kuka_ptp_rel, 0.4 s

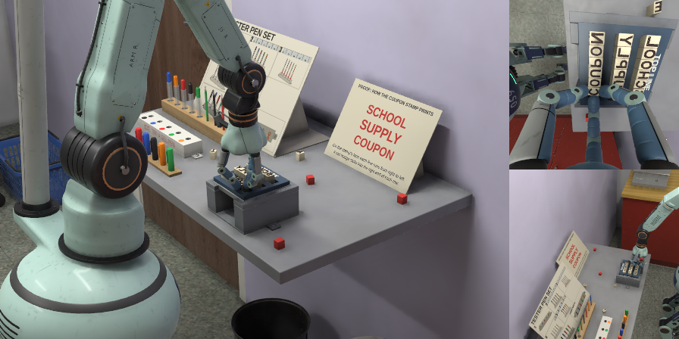R joints -7 7 137 8 26 28, 318 63 99, 5 9 -100, 89 -46 0, 9, tips 0 -18 146, 13 8 146, -5 2 141. Torso joints 291. Base. Camera -531 -1244 868, 50 75 -43, 82 -57 -4

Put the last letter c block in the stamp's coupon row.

GRIP(16.2)
SET_thumb({thumb_x 0.0, thumb_y -6.3, thumb_z 1.2})
SET_index({index_x 4.9, index_y 4.6, index_z 1.3})
SET_middle({middle_x -4.1, middle_y 2.9, middle_z 0.4})
